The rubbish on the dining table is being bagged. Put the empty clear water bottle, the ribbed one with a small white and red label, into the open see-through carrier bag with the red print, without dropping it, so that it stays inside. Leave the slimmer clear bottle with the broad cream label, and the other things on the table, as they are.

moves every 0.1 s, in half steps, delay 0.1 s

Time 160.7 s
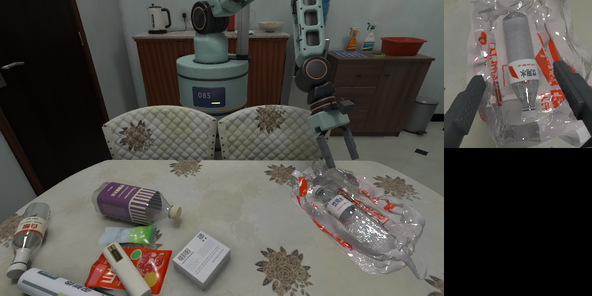C532 R573588372528576442410500457073e547472469

hold
hold
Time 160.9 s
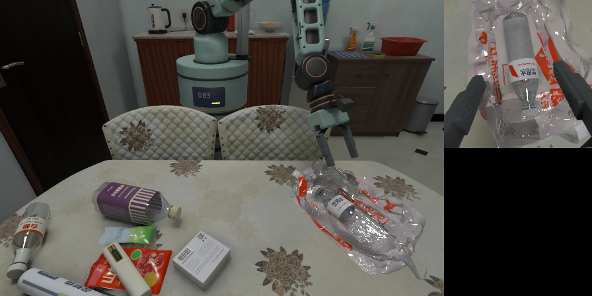C532 R573588372528576442410500457073e547471469

hold
hold
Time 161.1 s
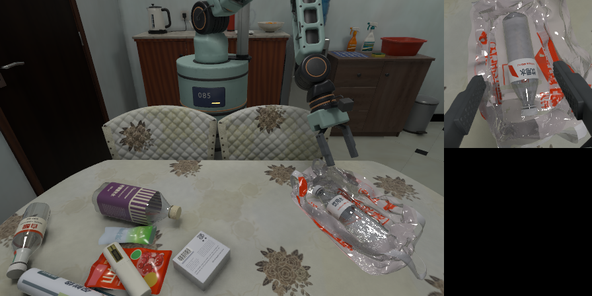C532 R573588372528576442410500457073e546471469

hold
hold
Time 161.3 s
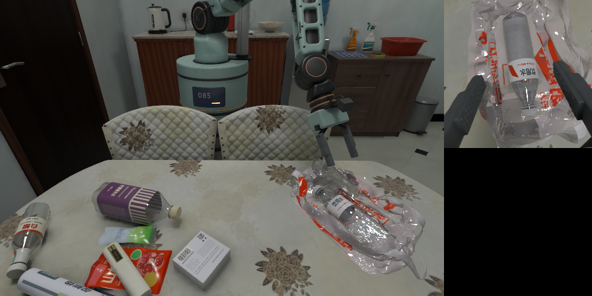C532 R573588372528576442410500457073e546471469

hold
hold
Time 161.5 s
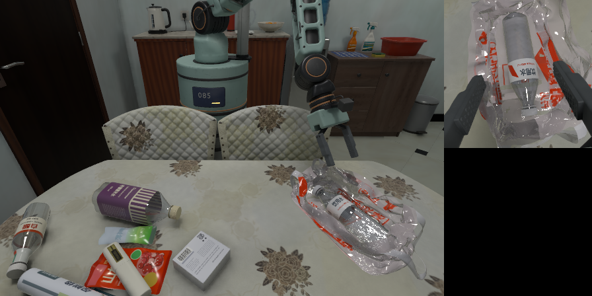C532 R573588372528576442410500457073e546471469

hold
hold
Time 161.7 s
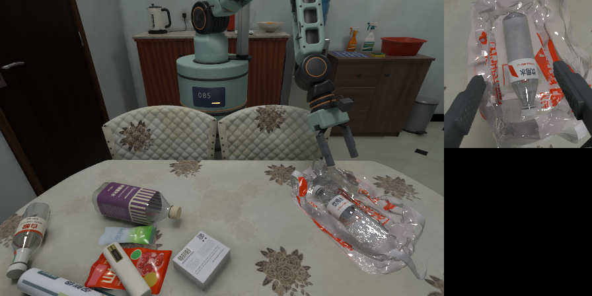C532 R573588372528576442410500457073e546471469

done
